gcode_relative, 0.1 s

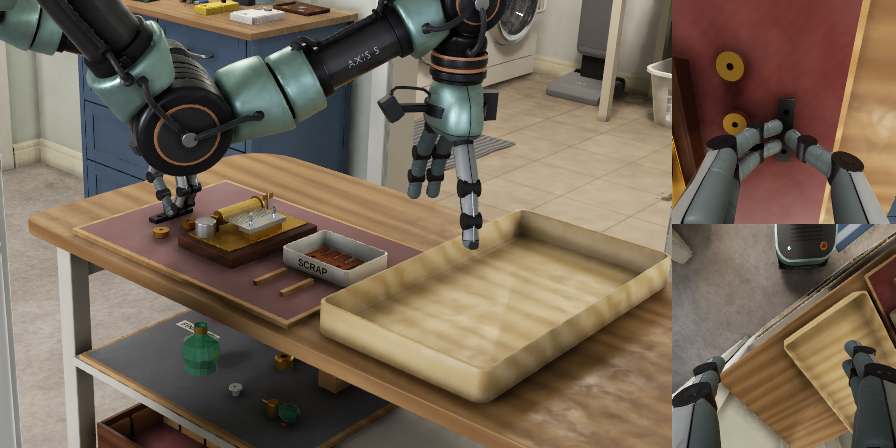R 563 -184 257, 0 1 -100, 0 100 1, 126, tips 0 -75 146, 12 74 147, -12 74 147. L 347 463 31, 0 0 -100, -55 84 0, 2, tips 0 9 144, 12 -10 145, -12 -10 145. Base. Camera 124 -1253 693, 26 89 -37, 96 -27 4

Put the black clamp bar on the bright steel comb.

T2 G91 G1 X0.1 Y0.0 Z6.1 A0.0 B0.0 C0.0 S0.0
T2 M100 (thumb) 0.0 -1.0 -1.0
T2 M100 (index) 0.0 1.0 -0.9
T2 M100 (middle) 0.0 1.5 -1.0
